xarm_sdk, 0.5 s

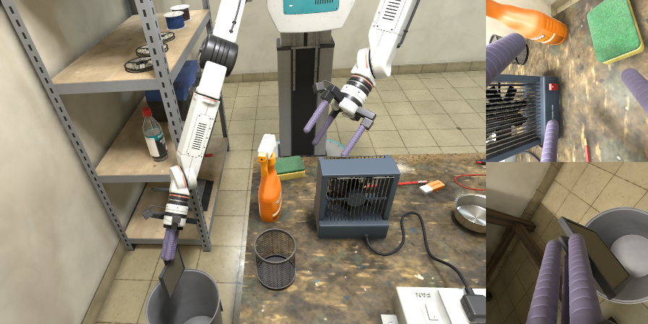R 797 -462 564, 75 -16 -64, -20 -98 0, 12. L 653 -6 872, 55 -57 -62, -81 -16 -57, 116. Camera 1366 -113 1374, -78 -12 -62, -8 99 -9
right.set_servo_cartesian([796.8, -462.2, 564.1, -179.9, -50.3, -11.8])
right.set_gripper_position(86)
left.set_servo_cartesian([653.5, -6.4, 871.8, -137.4, -33.1, -105.3])
left.set_gripper_position(848)

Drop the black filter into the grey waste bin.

right.set_servo_cartesian([797.8, -461.4, 559.0, -180.4, -50.3, -11.7])
right.set_gripper_position(0)
left.set_servo_cartesian([653.5, -6.3, 871.8, -137.3, -33.2, -105.3])
left.set_gripper_position(850)
